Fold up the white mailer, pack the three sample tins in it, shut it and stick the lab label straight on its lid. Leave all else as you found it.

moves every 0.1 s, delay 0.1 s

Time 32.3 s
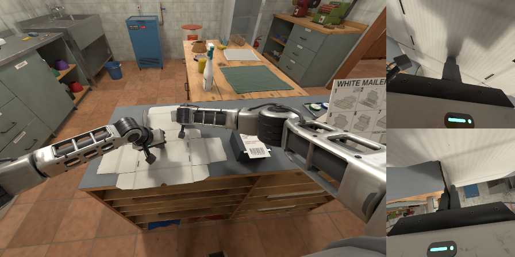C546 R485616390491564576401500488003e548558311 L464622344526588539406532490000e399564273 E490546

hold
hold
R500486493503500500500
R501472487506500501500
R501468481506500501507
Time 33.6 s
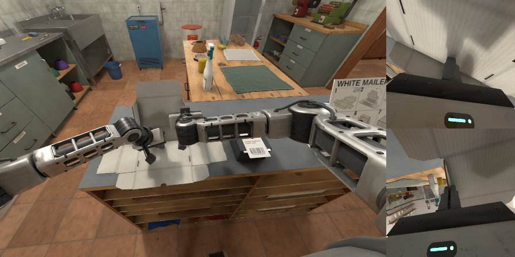C546 R489592364490541591401500489003e564555311 L464622344526588539406532490000e399564273 E490546

R503502461507500501500e502511495
R503507463506499501500e500513494
R502509468505499501500e499513494
R501507481
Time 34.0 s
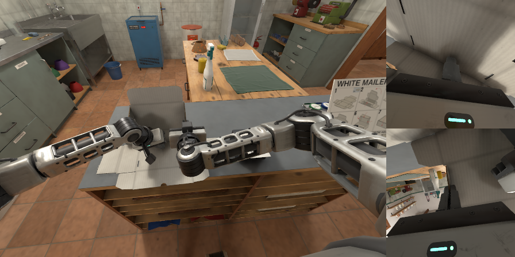C546 R490592348489530595401500489003e566559310 L464622344526588539406532490000e399564273 E490546

R499504494500500500500
hold
R499502501
R497499513496499500500
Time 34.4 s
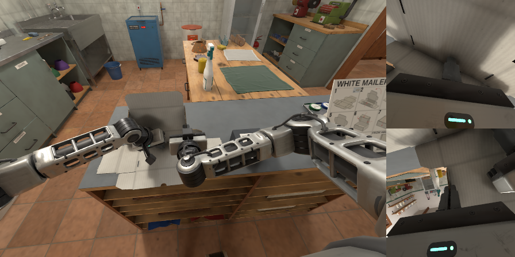C546 R491593345490528595401500489003e565561309 L464622344526588540406533490000e399564273 E490546

R496496527494499499500
R495496537493500499500e501485507
R494499540492499499500e498485507
R494503538492499499500e497489505
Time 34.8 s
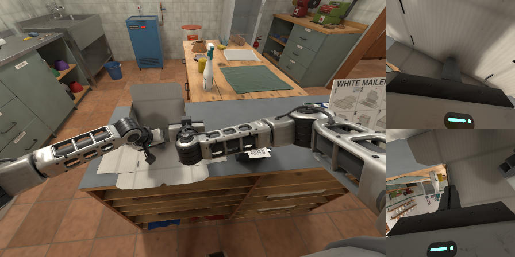C546 R489591357490538592401500489003e565557310 L464622344526588539406532490000e399564273 E490546

R495506533494499500510e495493504
R496504520497499500500
hold
R501501502500500500500
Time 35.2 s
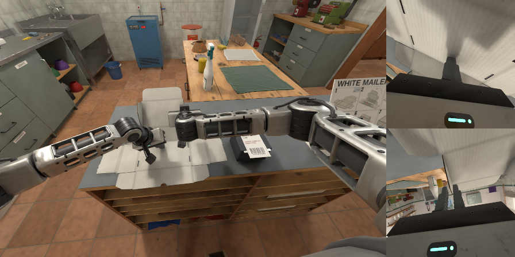C546 R488592368490545589401500488013e564553312 L464622344526588539406532490000e399564273 E490546

R501501501500500500511
hold
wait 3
R500502502
R499503503
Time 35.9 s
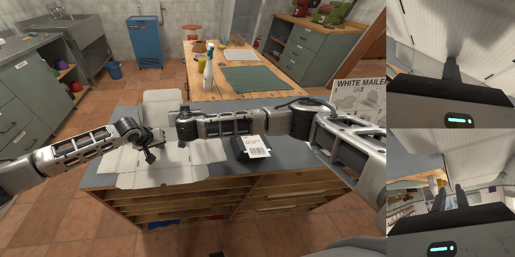C546 R488592368489545589401500488024e564553312 L464622344526588539406532490000e399564273 E490546

hold
hold
R500502501
hold
R501500498498499499509
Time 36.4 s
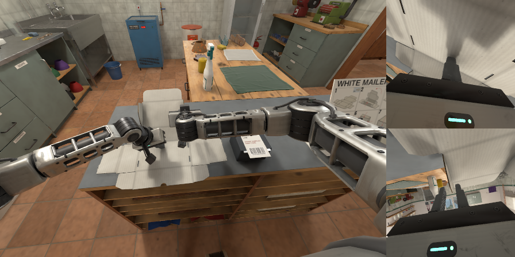C546 R488593368490545589401500488024e564554312 L464622344526588539406532490000e399564273 E490546

R506494481488494495500
R511488462479488491509
R511493454478483487500e525474501
R509503454480480485509e520478500
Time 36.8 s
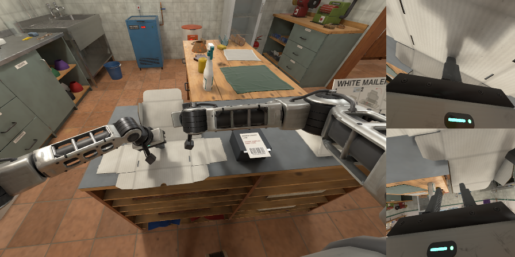C546 R491589356484563576403506475043e570549312 L464622344526588539406532490000e399564273 E490546

R508509455482477485500e517483498
R507512455484474485510e514485498
R507513457486472484500
R506515459488470484509
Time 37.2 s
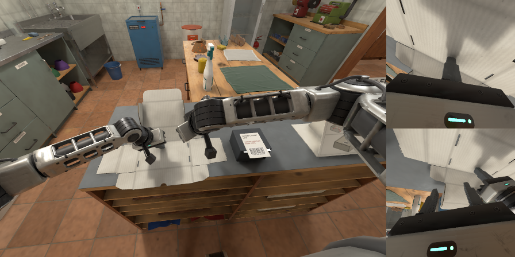C546 R495594334478585548425517436062e579540312 L464622344526588539406532490000e399564273 E490546

R506516464492470485500
R503518468496470485510
R491525470499469484500
R478532473502467484508
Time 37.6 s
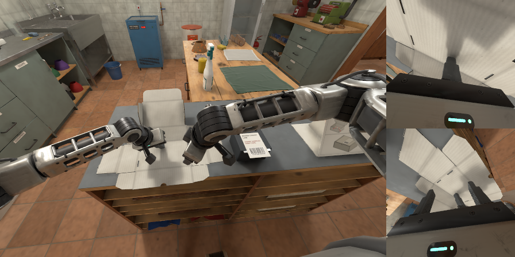C546 R496600320480592533461523411081e579538312 L464622344526588539406532490000e399564273 E490546

R470535477503470486500e453508511
R469532482503475489500
R480519491502486494500
R493507498
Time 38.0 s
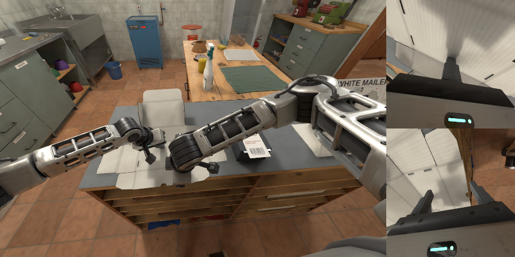C546 R484614310485594529506530405089e560542316 L464622344526588539406532490000e399564273 E490546

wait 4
R500500501
hold
hold
hold
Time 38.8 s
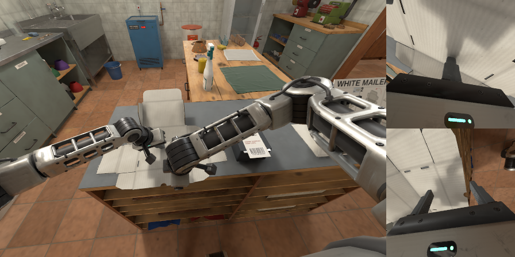C546 R484614310485594530507531405089e558543316 L464622344526588539406532490000e399564273 E490546

R501511500508501501493
R501521499515501501492
R499521500512501502500
R499517503506501501500
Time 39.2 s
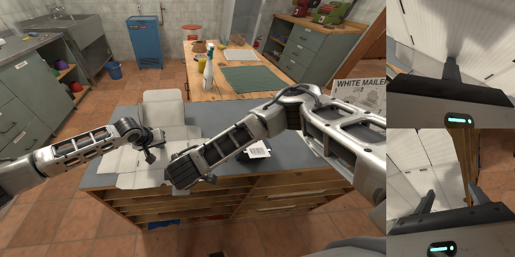C546 R484621310484589544505545411081e554548315 L464622344526588539406532490000e399564273 E490546

R500512506
R499507508501500500500
R499503509
R499500510
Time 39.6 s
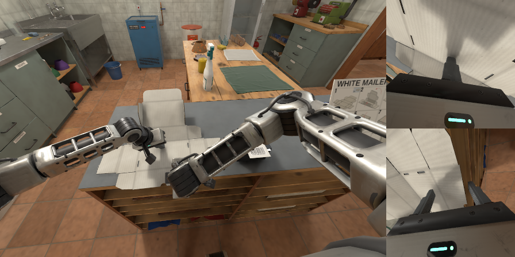C546 R484624312484587546504547412081e554550314 L464622344526588539406532490000e399564273 E490546

R499493507
R500486503499500500496
R500482501498500501500
R500481503497500502488e507486503
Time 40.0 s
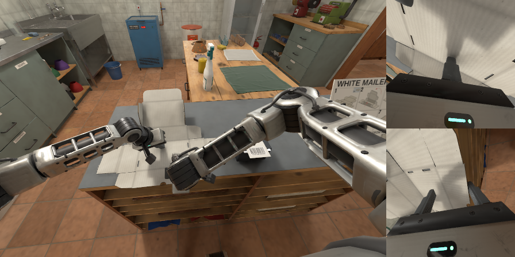C546 R484620314484588545504546411077e555548315 L464622344526588539406532490000e399564273 E490546

R499483504493499504500e513483503
R499484508490499505486e520486501
R499487508489498506500e521490499
R499490509490498505500
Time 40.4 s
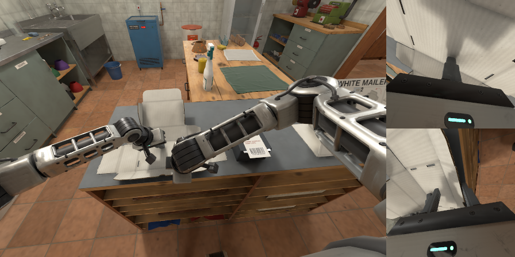C546 R483613315478591534504536407053e561542316 L464622344526588539406532490000e399564273 E490546

R498494507494499503500
hold
R499499503
hold
R499499504500500503478
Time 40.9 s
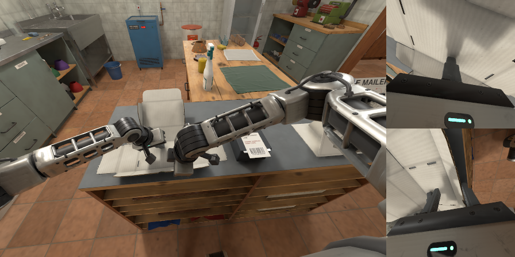C546 R483611316474593527504529404053e565540315 L464622344526588539406532490000e399564273 E490546

R499496512499500513500
R500494521499500521484
R500497527499501518500
R498501529500501511500
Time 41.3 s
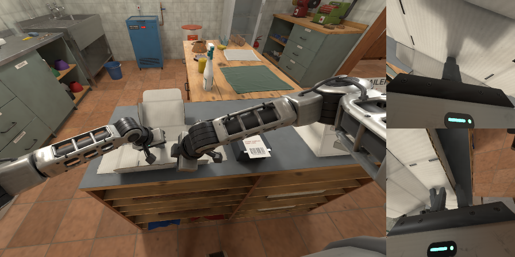C546 R483609321456586525499527404024e577542312 L464622344526588539406532490000e399564273 E490546

R497508529501501506500
R497514527502501504500
R498519522502501502500
R498522517502501501500e494509500
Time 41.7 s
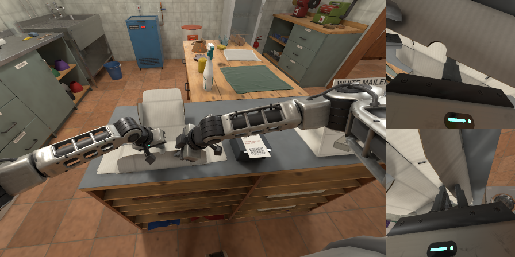C546 R482611331448581526495528404024e578544311 L464622344526588539406532490000e399564273 E490546

R499523512
R499526512500501499497
R499525510
R499523510501502498500
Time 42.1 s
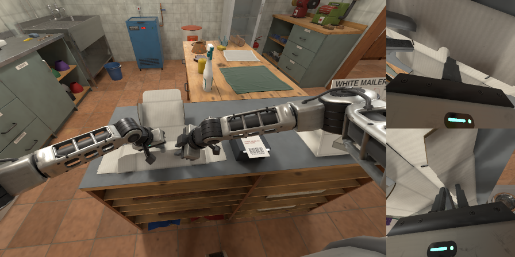C546 R481615334446580527495528404022e577546312 L464622345525588540406532490000e399564274 E490546

hold
hold
hold
hold
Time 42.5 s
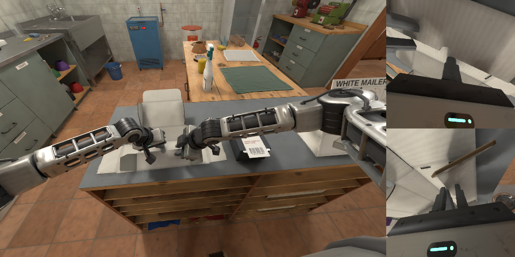C546 R481617335447580527494529404022e577547311 L464622345526588540406532490000e399564273 E490546

hold
hold
hold
hold
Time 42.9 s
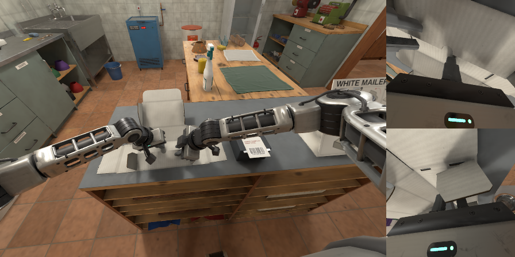C546 R481617335447580528494529405022e577547311 L464622345526588540406532490000e399564273 E490546

hold
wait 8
R500511505
R500503502500501499500
R500494498499500499500
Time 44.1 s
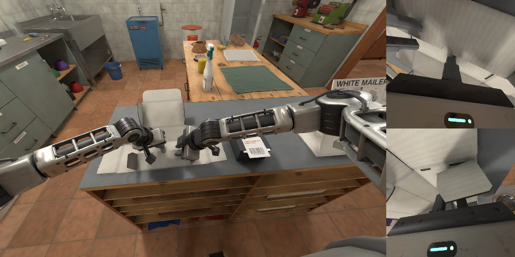C546 R481617335447580528494529405022e577547311 L464622345526588540406532490000e399564273 E490546

R501487493498499499500
R501484488498499499503
R502487483498499498500
R502491480498499498506
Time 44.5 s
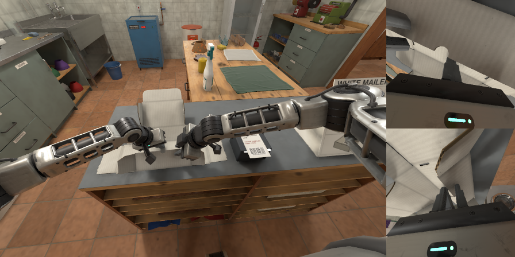C546 R482612331448582525496527404024e578544311 L464622344526588539406532490000e399564273 E490546

R502495479498499498500
R502498480498499498500
R501500488e501496501
Re499497501
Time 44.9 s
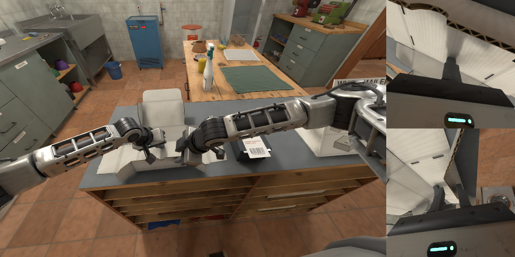C546 R483608322450584522498525403030e580543311 L464622344526588539406532490000e399564273 E490546

hold
R500501501
hold
R500498501500500500505
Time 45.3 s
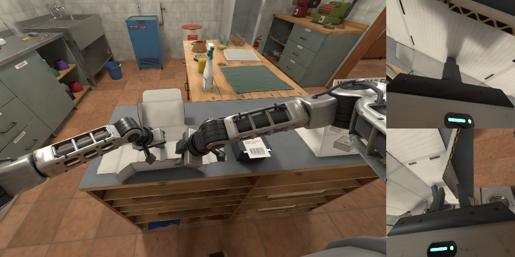C546 R483608320450584522498524403030e579542311 L464622344526588539406532490000e399564273 E490546

R501485502 L499516497
R505472505500500499522 L499516498
R519478516502501496500 L499516499
R532490530503501494520 L499516500
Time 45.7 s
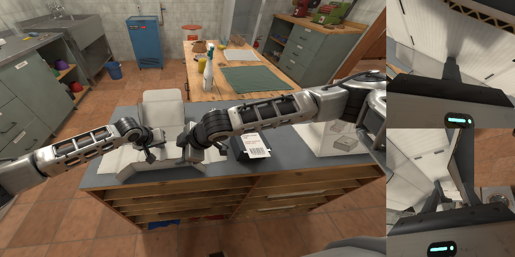C546 R485600322451584523498525403057e581538311 L464622344526588539406532490000e399564273 E490546

R540496542504501494500
R540499549504502494503 L499516501
R529503551501501495500e506491497
R515507551498499497500e494495504
